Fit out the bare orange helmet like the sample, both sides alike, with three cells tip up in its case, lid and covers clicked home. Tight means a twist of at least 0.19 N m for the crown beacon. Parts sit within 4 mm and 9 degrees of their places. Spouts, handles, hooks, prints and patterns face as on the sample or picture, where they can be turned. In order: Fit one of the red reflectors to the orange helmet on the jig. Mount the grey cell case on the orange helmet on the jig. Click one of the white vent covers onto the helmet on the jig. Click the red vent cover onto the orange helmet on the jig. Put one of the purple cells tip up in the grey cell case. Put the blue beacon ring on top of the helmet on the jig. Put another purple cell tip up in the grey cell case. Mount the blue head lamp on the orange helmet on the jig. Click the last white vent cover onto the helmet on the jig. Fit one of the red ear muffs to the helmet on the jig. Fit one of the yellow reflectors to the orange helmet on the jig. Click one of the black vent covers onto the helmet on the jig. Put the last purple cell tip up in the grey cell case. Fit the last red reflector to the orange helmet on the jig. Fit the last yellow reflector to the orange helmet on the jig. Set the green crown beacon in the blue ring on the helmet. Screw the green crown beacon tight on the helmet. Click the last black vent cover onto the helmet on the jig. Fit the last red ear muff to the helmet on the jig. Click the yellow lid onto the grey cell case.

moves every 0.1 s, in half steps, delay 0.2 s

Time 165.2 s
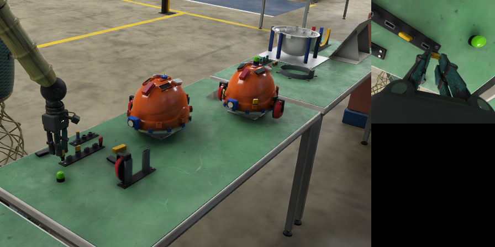C525 R395695609501600499463500407021e336535584

R517452526500494500500
R531454544499492502500
R547458566499488502500
R560462580500484500500e536498527
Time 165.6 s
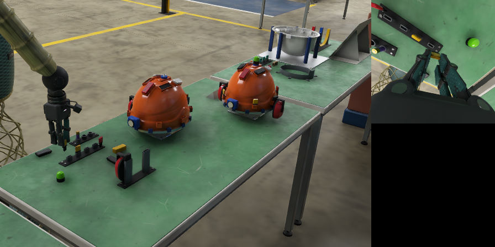C525 R399685614501600499466499406021e332532585

R567470590502480499500e550504529
R571474593502480499500e560506536
R572478598502480501500e565506542
R571478600500480500500e566508546
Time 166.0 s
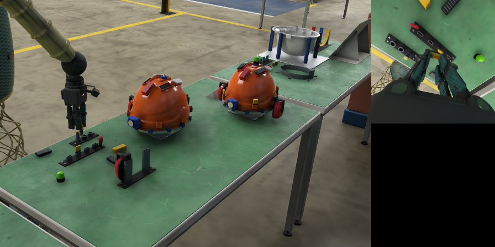C525 R413678633500600499479499402021e343531593

R572478598501480498500e563510548
R573480598502480499500e563512549
R572480598502480499500e562514551
R572480596501480498500e560516553
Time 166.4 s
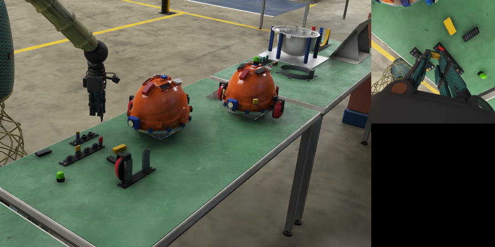C525 R428673655500600499494499400021e357533604

R566486590501482498500
R557494577502484499500
R545502559502488499500
R529510537500492500500
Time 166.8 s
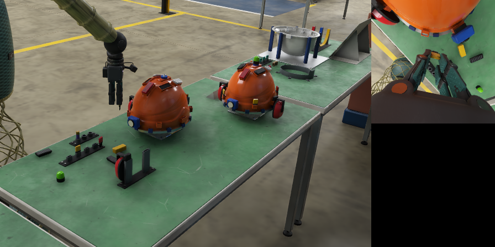C525 R442670674500600499508499400021e369536616

R513514518
R507512506
R502508501
hold
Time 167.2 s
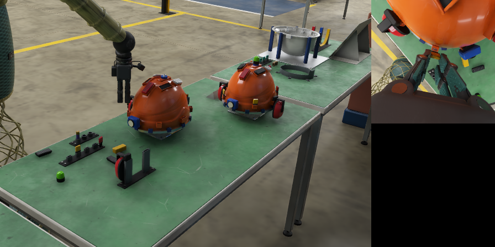C525 R446672679500600499511499401021e374538621

R498500499
hold
hold
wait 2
R500500500
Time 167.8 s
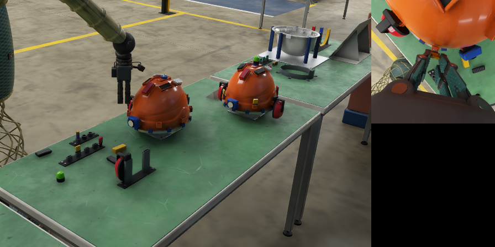C525 R446673679500600499511499401021e374538621

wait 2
R500506500501500498500e503508490
R500512500e505510491
R500514500e507508498
R502514501e508506502
R501514502e507506504
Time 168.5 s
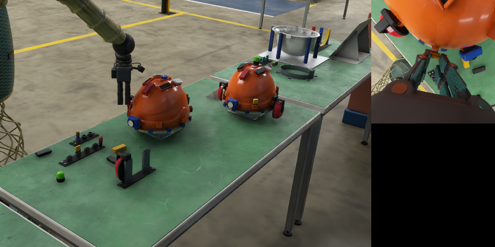C525 R446675679501600500511500401021e375540620

R500514500e505506504
R498510499e504504501
Re502502501
hold
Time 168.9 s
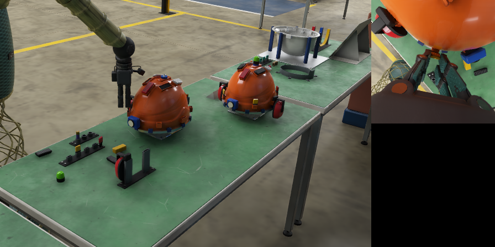C525 R446678679501600500511500401021e377541620

hold
R500504500
R500508500
R500516500
R500520500
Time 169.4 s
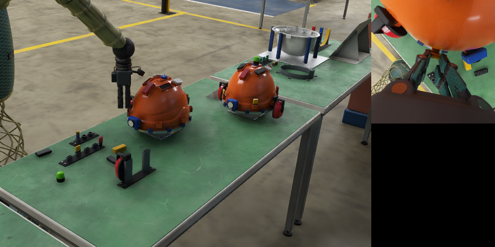C525 R446678679501600500511500401021e377541620

R500518500
R500514500
hold
hold
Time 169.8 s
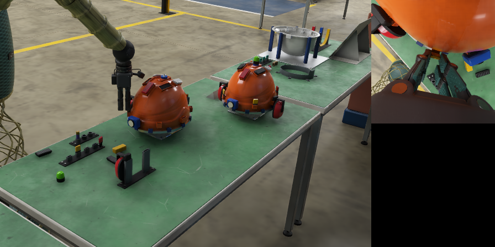C525 R446680679502600500511500401021e378542621

R500506500
R500502500500500500511
R500500500
hold
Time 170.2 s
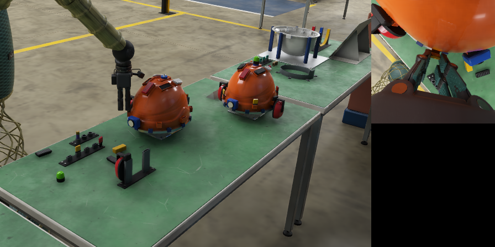C525 R446680679502600500511500401024e378542621

hold
R500498500
R500492500
R498484499
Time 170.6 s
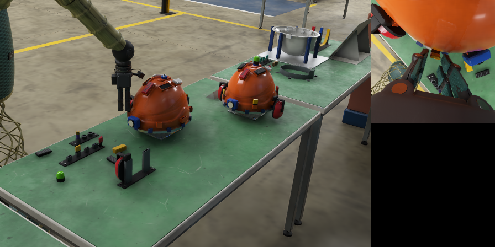C525 R446680679502600500511500401032e378542621

R494472498500498500500
R490464493500496500511
R475466480500492500500
R454478466500488500500
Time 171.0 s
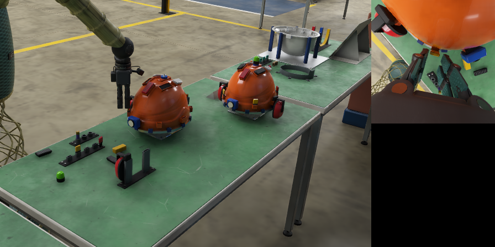C525 R445675678502600500512500401034e374539619

R430498446500482500500e451488440
R413518433499476502500e448498429
R405534426499472502500e445504426
R403538426499470502500e443508429
